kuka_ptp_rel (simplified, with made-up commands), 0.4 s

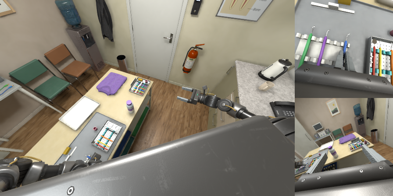R joints -10 57 -16 94 -14 31 -131, 479 -378 298, 69 71 -16, 70 -70 -15, 110. L joints 33 41 -122 99 3 -82 -22, 257 370 26, 37 44 -82, 77 -64 0, 7. Torso joints 933. Base. Camera 119 -19 881, 54 -15 -83, -26 -96 0

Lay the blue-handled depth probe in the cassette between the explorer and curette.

L: PTP_REL {A1 0.75, A2 1.08, A3 0.22, A4 2.74, A5 -0.34, A6 -1.52, A7 -0.39}
L: GRIP(0.0)
